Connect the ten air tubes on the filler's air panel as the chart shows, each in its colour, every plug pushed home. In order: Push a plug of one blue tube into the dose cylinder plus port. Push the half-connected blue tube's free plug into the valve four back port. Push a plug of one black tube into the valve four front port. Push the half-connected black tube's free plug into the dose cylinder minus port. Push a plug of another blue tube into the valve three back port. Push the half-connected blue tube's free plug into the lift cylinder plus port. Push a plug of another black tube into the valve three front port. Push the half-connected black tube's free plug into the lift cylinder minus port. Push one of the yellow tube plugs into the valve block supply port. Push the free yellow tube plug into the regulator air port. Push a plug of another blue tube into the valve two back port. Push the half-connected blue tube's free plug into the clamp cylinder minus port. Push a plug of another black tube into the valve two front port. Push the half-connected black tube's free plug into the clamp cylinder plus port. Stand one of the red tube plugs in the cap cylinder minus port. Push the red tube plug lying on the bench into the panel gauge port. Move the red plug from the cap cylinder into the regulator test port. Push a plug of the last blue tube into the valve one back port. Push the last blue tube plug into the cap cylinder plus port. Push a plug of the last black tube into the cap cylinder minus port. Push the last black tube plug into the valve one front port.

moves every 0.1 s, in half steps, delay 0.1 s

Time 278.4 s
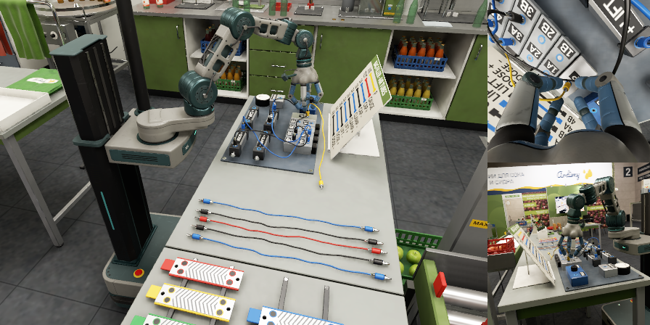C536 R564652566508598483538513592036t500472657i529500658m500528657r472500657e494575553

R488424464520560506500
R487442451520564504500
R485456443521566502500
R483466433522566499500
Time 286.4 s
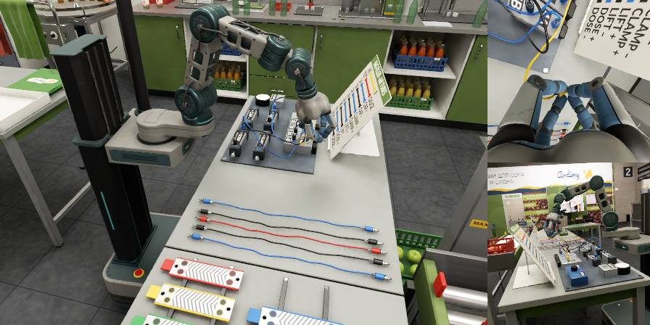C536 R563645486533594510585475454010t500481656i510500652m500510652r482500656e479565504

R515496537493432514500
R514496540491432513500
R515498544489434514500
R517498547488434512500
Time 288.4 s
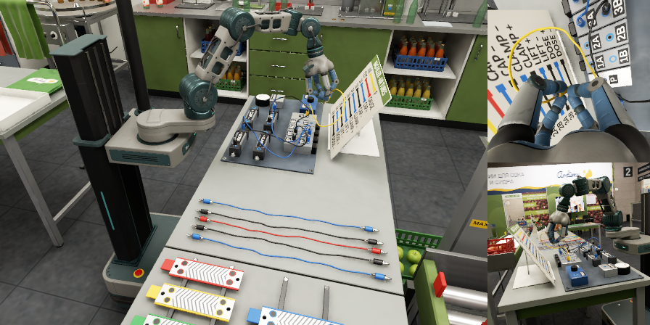C536 R578644560532592478485528595010t500481656i510500652m500510652r482500656e494576553

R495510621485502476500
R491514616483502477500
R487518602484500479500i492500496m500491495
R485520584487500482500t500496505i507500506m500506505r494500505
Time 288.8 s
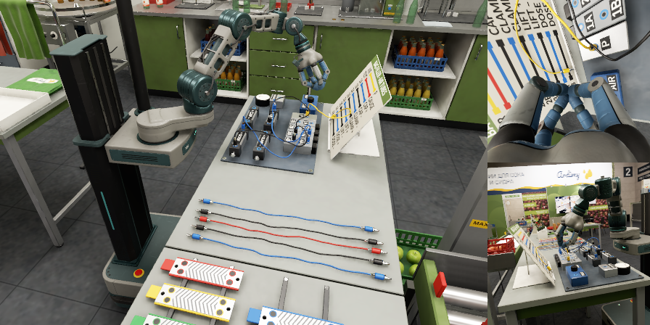C536 R577646585546583468491540591004t500487653i510500652m500511652r490500653e491583575

R491512543492502488500
R498506514t500494503i507500504m500507504r494500504
Rt500503498i494500498m500494498r506500498
Rt500501500i501500501m500500501r499500501
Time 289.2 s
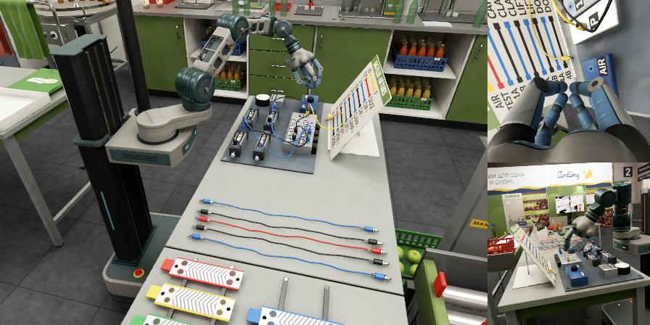C536 R575648593552578464494545589015t500482657i516500657m500517657r484500657e489587582

R500498500i501500501
hold
R500500500
Rm500501500
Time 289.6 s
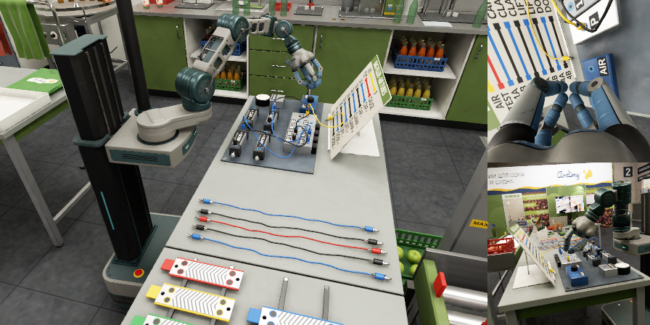C536 R576648593552578464494545589012t500484657i516500657m500515657r484500658e489587582

R501500497t500494500i506500500m500506500r494500500
R510504482502496504500t500489500i511500500m500512500r489500500
R518508468504492509500
R525514458508488518500i507500500m500507500
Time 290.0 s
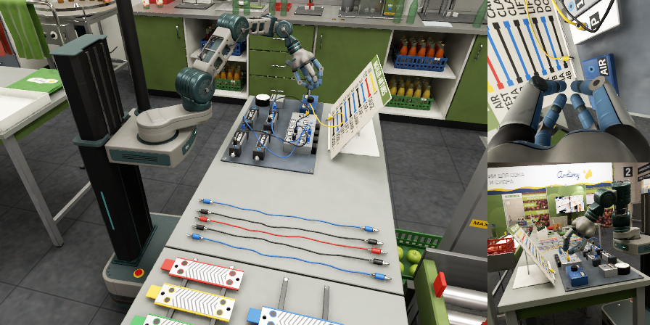C536 R577649591551579466492544589027t500477657i522500658m500522658r478500658e491585578

R527516457511482524500
R527518457512478527500
R524522456512478527500
R525524458512478527500
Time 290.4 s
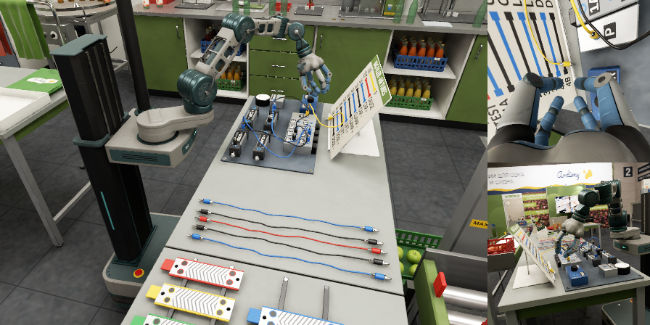C536 R582653583540589477473535590035t500473657i527500658m500527658r473500658e497584565

R524526461512480527500
R522530462512480527500
R521532464511480526500
R518528468511482519500
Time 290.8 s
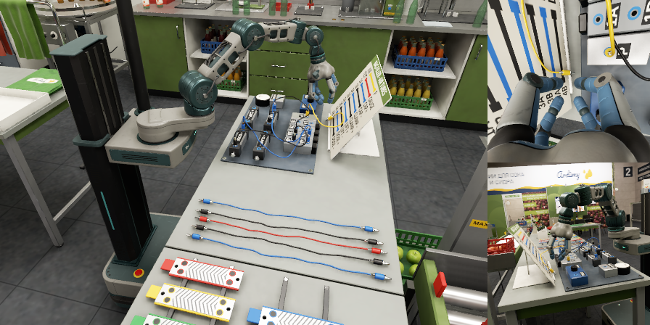C536 R587659575524596489454521586035t500473658i527500658m500527658r473500658e507589556

R515522476509486516500
R509512485
R503504497502498504500
hold
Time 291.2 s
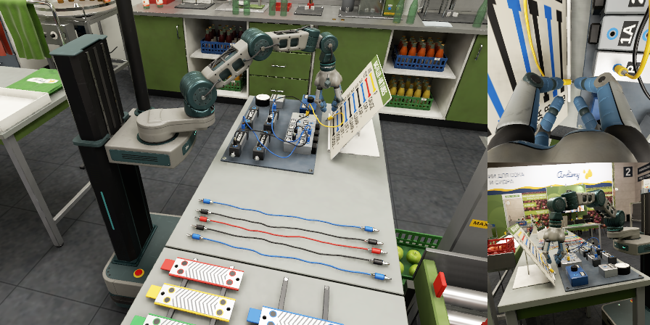C536 R589663571515599495446513583035t500473658i527500658m500527658r473500658e511593552

hold
R502512499
R501524502501500502500
R501530502
